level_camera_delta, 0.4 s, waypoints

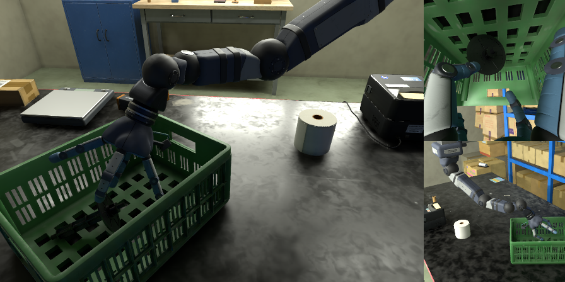R -210 393 421, -44 78 -44, 9 -45 -89, 73, tips 0 -45 146, 114 0 130, 0 44 146, -114 0 130. Base. Camera 523, 0 56 83, 100 1 0

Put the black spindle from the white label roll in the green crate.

R484410486501500500534t500482500i501500499m500519500r498500498
